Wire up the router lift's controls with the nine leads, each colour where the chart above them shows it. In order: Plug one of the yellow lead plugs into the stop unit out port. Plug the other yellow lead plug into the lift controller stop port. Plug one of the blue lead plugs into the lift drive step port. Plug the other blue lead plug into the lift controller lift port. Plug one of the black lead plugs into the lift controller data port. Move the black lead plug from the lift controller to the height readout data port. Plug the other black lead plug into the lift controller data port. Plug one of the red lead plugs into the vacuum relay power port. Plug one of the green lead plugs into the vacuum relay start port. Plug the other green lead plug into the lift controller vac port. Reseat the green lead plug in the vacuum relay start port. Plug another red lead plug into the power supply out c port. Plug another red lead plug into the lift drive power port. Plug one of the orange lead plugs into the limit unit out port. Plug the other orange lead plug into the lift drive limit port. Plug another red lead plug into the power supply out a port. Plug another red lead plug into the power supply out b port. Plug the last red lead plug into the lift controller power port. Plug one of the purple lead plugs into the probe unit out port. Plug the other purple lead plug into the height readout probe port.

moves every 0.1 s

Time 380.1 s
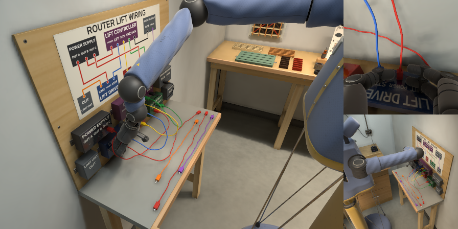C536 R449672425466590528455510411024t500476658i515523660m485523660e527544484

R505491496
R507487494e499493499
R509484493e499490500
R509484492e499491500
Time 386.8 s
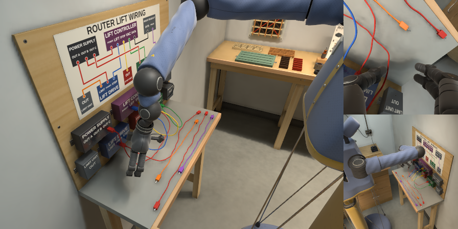C536 R465665394470595498514502401068t500454674i515544674m485545675e528538488

R499471497508501497500
R500471497508501496500
R500472498508500496500
R500476498507500497500
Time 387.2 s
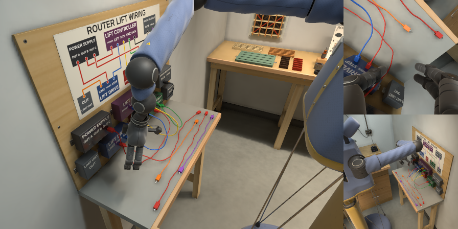C536 R464653394474596508513512402068t500454674i515544674m485545675e524527479

R500480498506500497500
R501488499
R500495498
hold
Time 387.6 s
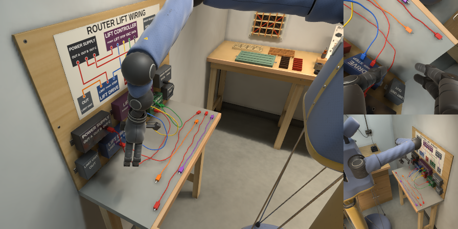C536 R464650394477597512514515402068t500454674i515544674m485545675e523523475

hold
hold
R501496499500501500500t500505494i500492489m500492489
R501493499499503500500t500511488i500488486m500488486
R501488499498504500500t500512486i500489488m500489488
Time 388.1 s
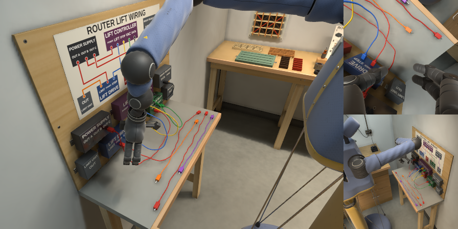C536 R464648394477597512512515402054t500460668i515536666m485536666e523523475

R500484499497505500500t500508490i500490494m500490494e503494508
R500482499496506500500i500491498m500491498e503491507
R501482499496507500500t500502499i500494499m500494499
R501482499496506500500t500503500i500495500m500495500e503487505
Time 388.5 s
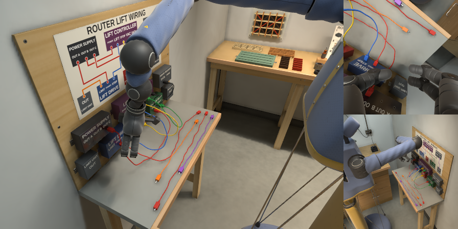C536 R464642394478597509503510401035t500468658i515525660m485526660e524519478

R500480499496506500500t500506501m500497500e504476504
R501480499497506500500t500502500i500501500m500500499e504480504
R501481499497506500500t500507498i500496498m500496498e504491507
R500482499496507499500t500502500i500499500m500499500e504494508
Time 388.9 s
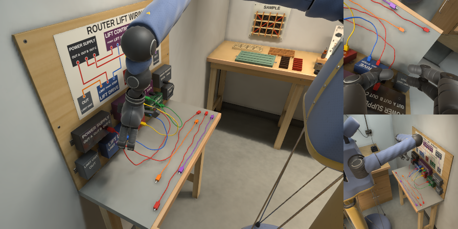C536 R464634394478597506495505400028t500473658i515524660m485523659e526511480

R498483501497507500500t500504498i500496499m500496499e503495506
R494488506499509502500t500510496i500491497m500491497
R489493512501511505500t500502500i500499500m500499500
R484499517504513507500t500498502i500503501m500503501
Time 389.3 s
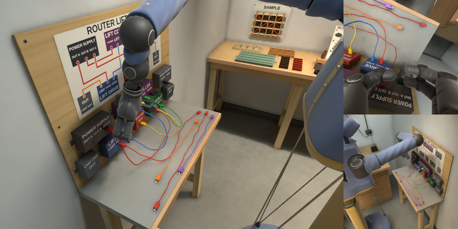C536 R462629397476597507481502402013t500481655i515517658m485517657e527509482

R481502520507514508500m500506502e496489484
R479503521508514508500m500503502e494480473
R479502521508513508500e494487475
R480503520507511506500i500501501e494500482
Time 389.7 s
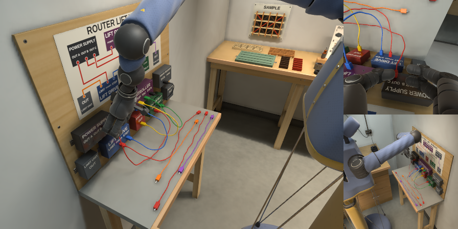C536 R453630407469593521462508408024t500476658i515522659m485522660e525503474

R481505517505508504500e495507488
R484504512503504503500
R490502506
R496500502
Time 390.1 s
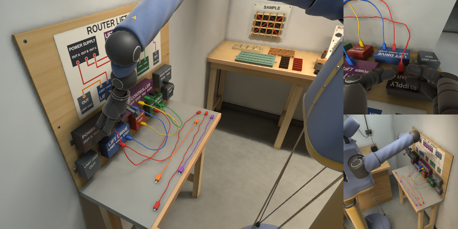C536 R446632413467590528454511412024t500476658i515523660m485522660e524505471

R499499499
hold
hold
hold
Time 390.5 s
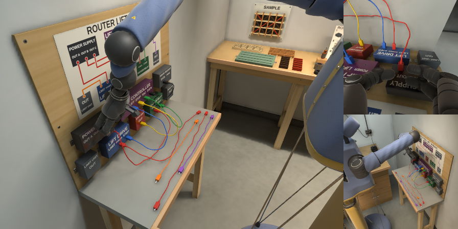C536 R445632413467590528455511412024t500476658i515523660m485522660e524505471

R500503499
R499507500
R499511500499501500500
R498512500
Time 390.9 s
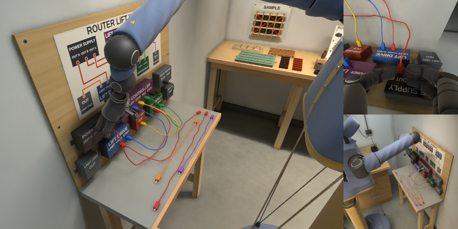C536 R444636413467590528454510412024t500476658i515523660m485522660e523507471

R499512501500500500500
R500511500
R500508500
R500505500
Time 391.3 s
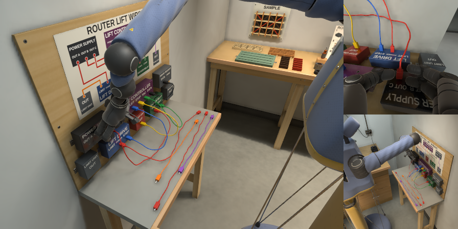C536 R444641414467590528454510412024t500476658i515523660m485522660e523511471

hold
hold
hold
Rt500505500i500495500m500495500
hold
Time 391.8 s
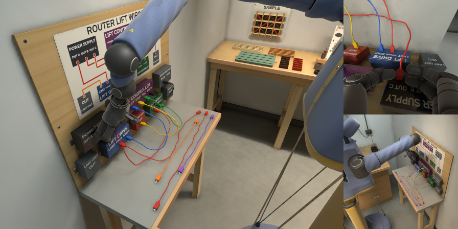C536 R444641414467590528454510412020t500478658i515521660m485520660e523512471

Ri500495500m500495500
Rt500503501i500495500m500495500
Rt500498500i500495500m500495500
Ri500495500m500495500
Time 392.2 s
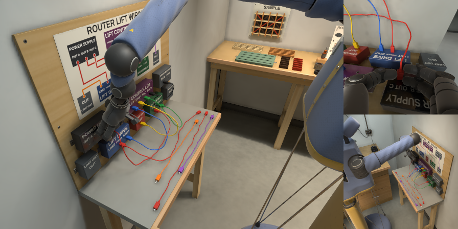C536 R444641414467590528454510412012t500480659i515515660m485514660e523512471

Ri500495500m500494500
Ri500495500m500499500
Ri500495500m500500499
Rt500506498i500497498m500495497
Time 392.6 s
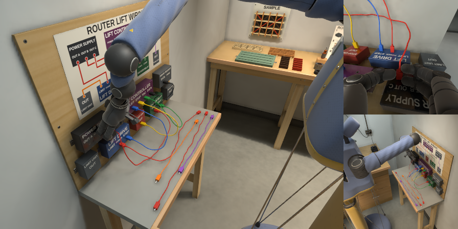C536 R444641414467590528454510412010t500478658i515509660m485513660e523512471

Rt500516492i500490493m500487493
Rt500524485i500483488m500479488
R501499499t500525483i500481487m500476485
hold
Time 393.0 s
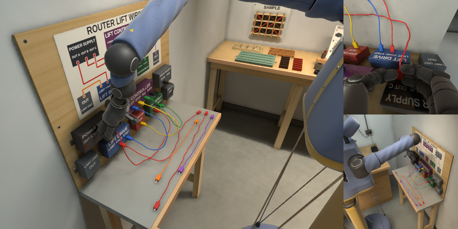C536 R444641414467590528454510412006t500482658i515508659m485513661e523512471

Rt500525483i500480487m500475485
Rt500525483
Rt500526483m500474484
hold
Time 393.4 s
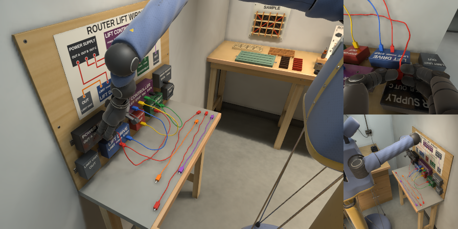C536 R444641414467590528454510412006t500483658i515509660m485513662e523512471

Rt500526482i500478486m500473483
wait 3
R499500501
R497500501
R494500503
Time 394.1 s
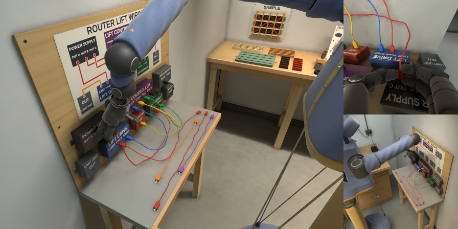C536 R444641414467590528454510412005t500483659i515508661m485513662e523512471

R492500504e500501500
R491501504
R491501504
R493501503
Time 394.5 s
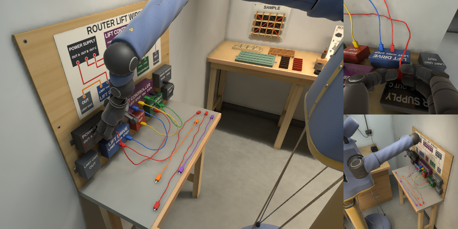C536 R443641414467590528455511412005t500482659i515508660m485513662e523511470

R496501502
R498501501
R500501500
hold
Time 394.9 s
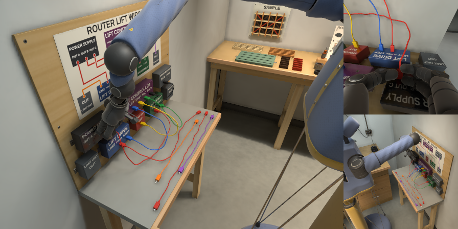C536 R443641414467590528455510412005t500482659i515508660m485513662e523511471

R500501500
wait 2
Rt500525484i500481487m500476484
Rt500513491i500494493m500489491
Rt500499498i500509498m500504496
Rt500493500i500514500m500510498
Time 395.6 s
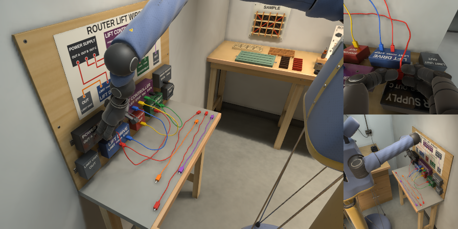C536 R443641415467590528454510412008t500482657i515512658m485515660e523511471

Rt500492502i500515501m500510499
Rt500492502i500510501
Rt500498500i500503500m500503500
hold
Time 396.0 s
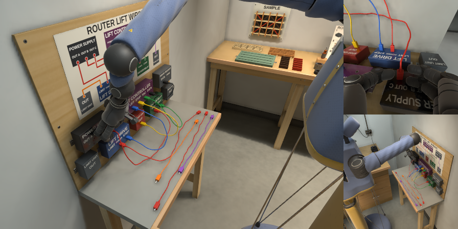C536 R443641415467590528454510412026t500475659i515524660m485523660e523511471

Rm500499500
hold
R500499499
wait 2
R501497498
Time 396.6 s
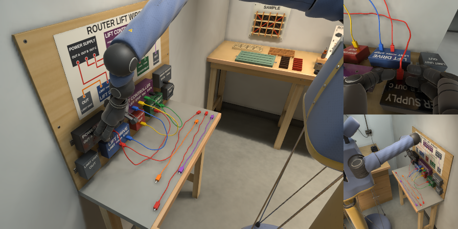C536 R443641415467590528454510412025t500476658i515523660m485522660e523511471

R502494497
R504489496
R505485495
R505483495
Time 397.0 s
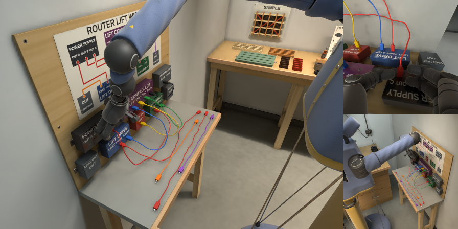C536 R444638414467590528454510412025t500476658i515523660m485522660e523509471

R504485495
R503489496
R502494497
R502497498
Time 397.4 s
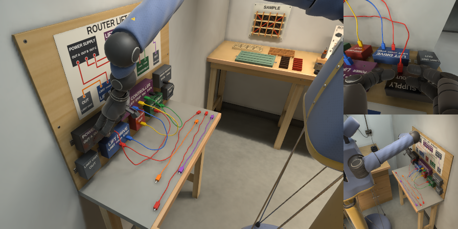C536 R445633412467590528454510412025t500476658i515523660m485522660e524506471

Re500498498
hold
hold
hold
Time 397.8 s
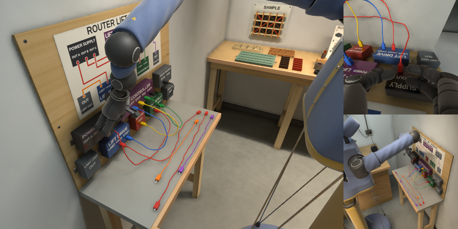C536 R446633412467590528454510412025t500476658i515523660m485522660e524505471

R504498497499497499500
R510497494497494498500
R517496491495489497500
R523495489494485496500
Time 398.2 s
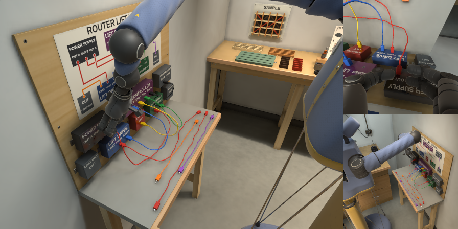C536 R449632410467592522462508408025t500476658i515523660m485522660e525504476

R526494486494483495500
R526495486494483495500
R525499487495482495500e510502525
R522503488496481495500e509501521
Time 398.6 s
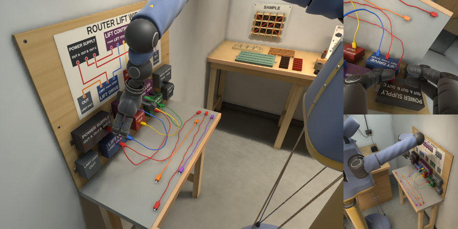C536 R460631405470595506487502401024t500476658i515523660m485522660e530503487

R519506489498481496500
R518508490500481497500
R517509491500481498500
R518509491500481497500
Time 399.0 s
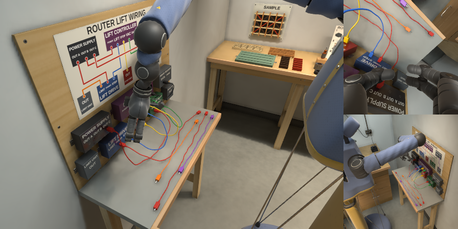C536 R467634401473596497515501401024t500476658i515523660m485522660e532504492

R518509491501481497500
R517509491501481498500e501502503
R517509491500481498500e502502505
R517509491500481498500e501503503
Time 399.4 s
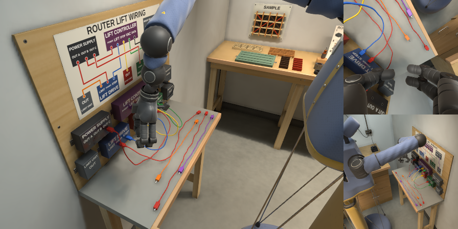C536 R475639397478597491542501409024t500476658i515523660m485522660e533504493

R517510491501481498500
R517511492501481498500
R516517494500481498500
R515524498500481498500
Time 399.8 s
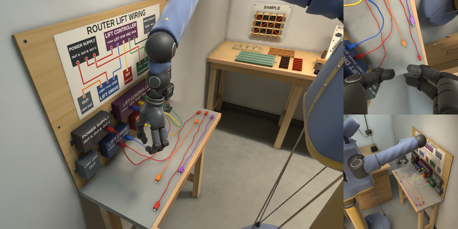C536 R482644394484598486565500424024t500476658i515523660m485522660e533506493

R514531500500481499500
R512534502500481500500e498519502
R512536502500481500500e498520502
R512537502500481500500e498522502
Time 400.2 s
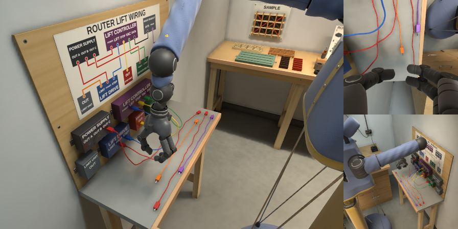C536 R487658395489598483584500446024t500476658i515523660m485522660e532514494

R511540503500484500500e497525500
R507542506500488500500e497526499
R503543507500493500500e499535502
R500542507e503550511
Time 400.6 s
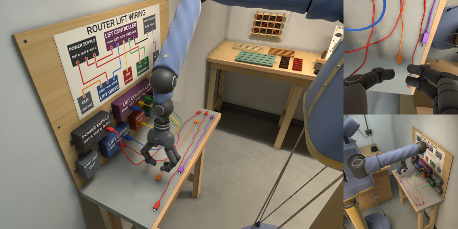C536 R490676398492598480593500462024t500476658i515523660m485522660e530525494

R500533505e505543510
R500519503e503524505
R500506499e500509499
hold
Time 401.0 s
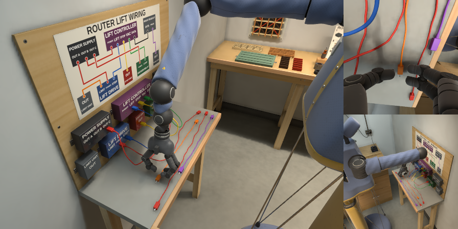C536 R490687400493598480593499462024t500476658i515523660m485522660e532537496

R500498498
hold
hold
hold
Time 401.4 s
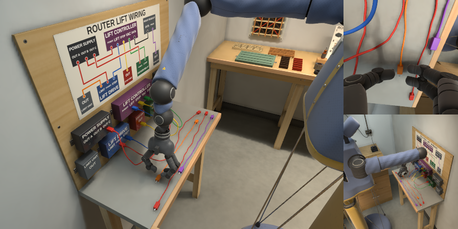C536 R490686399492598480593500462024t500476658i515523660m485522660e532537496

hold
R501504499
R501509500501501500500
R501512501
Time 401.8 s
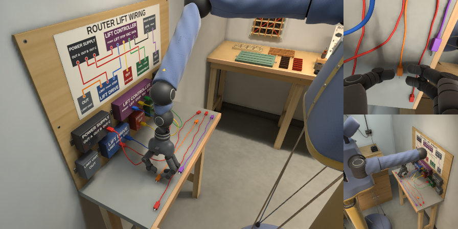C536 R490689400492598481592500462024t500476658i515523660m485522660e532538496

R500511500
R501510499
R501507499
hold
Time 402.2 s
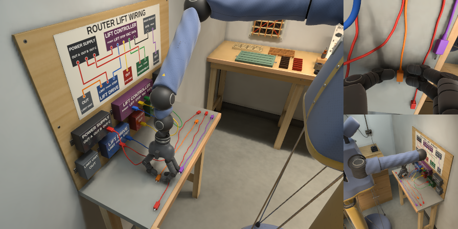C536 R490693400492598481592500461024t500476658i515523660m485522660e532542495

hold
Ri500500501
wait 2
Rt500505500i500495500m500495500
hold
Ri500495500m500495500
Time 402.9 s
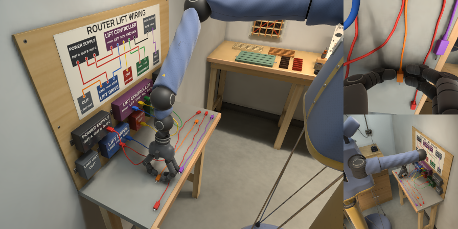C536 R490693400492598481592500461018t500479658i515520660m485519660e532542495

Rt500503500i500495500m500495500
Rt500503500i500496500m500495500
Rt500503500i500496500m500495500
Rt500498500i500496500m500501500
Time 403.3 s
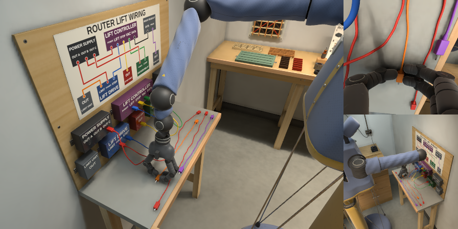C536 R490693400492598481592500461010t500482659i515515660m485515661e532542495

Ri500496501m500501500
Ri500496501
Ri500495500
Ri500495500
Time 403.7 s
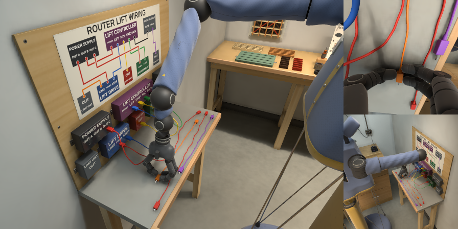C536 R490693400492598481592500461011t500479659i515510660m485516661e532542495

Ri500495500
Rt500502500i500499500m500499500
Rt500512495i500493496m500491496
Rt500521488i500486490m500483491
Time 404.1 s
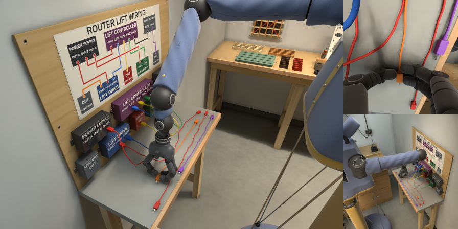C536 R490693400492598481592500461008t500481659i515507660m485515660e532542495

Rt500527482i500479485m500478486
Ri500479486
Rt500526482m500478487
hold
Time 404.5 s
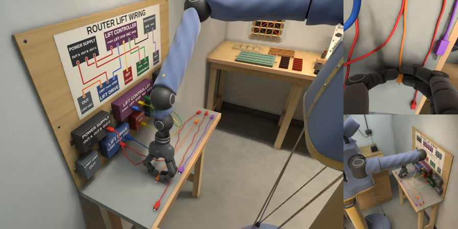C536 R490693400492598481592500461005t500483658i515507660m485514660e532542496

Ri500478486
Ri500478485m500477486
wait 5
Re502506503
Re506517508
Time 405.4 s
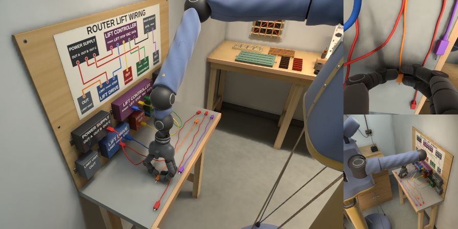C536 R490693400492598481592500461005t500483659i515507660m485514660e532542496

Re510525513
Re511528513
Re511527512
R501500498e512528512
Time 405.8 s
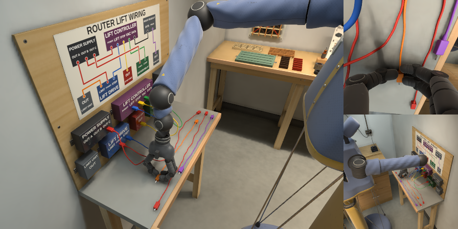C536 R490693400492598481592500461005t500483659i515507660m485514660e536552501

Rt500526482i500478485m500477486e512528510
R501496498i500478486m500478487e509521507
R501492497t500527481i500477485m500477486e506512505
R498485491500501501500e500503499
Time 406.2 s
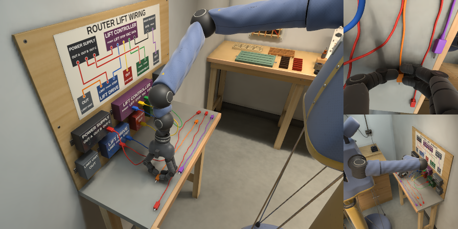C536 R490691400492598481592500461005t500483659i515507661m485514661e540560504

R495479482t500524484i500479487m500479488
R490477470500502500500t500521486i500482488m500481489
R487478460500503500500t500520487m500481490
R485478455501504500500t500521486i500481488m500481489
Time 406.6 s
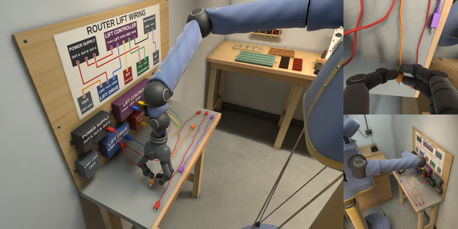C536 R485682386491598481591500458005t500483660i515507662m485514661e535558497

R484478455501504500500
R483477456e481490462
R483477457500501500500e483488464
R482475458500501501500
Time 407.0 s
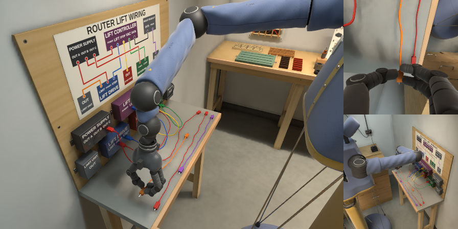C536 R478672369491598482589500455005t500483660i515507662m485514661e527554481

R482476459
R481475458
R481475458
R482475459
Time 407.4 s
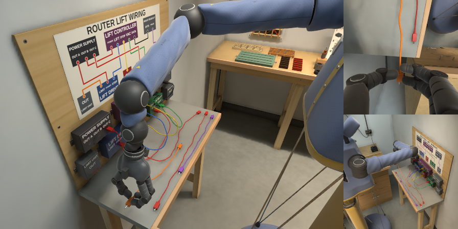C536 R469662352490598482589500455005t500483660i515507662m485514661e521549464

R481475459
R481475461e491487458
R481475462500501501500e493485460
R482476463e494487459
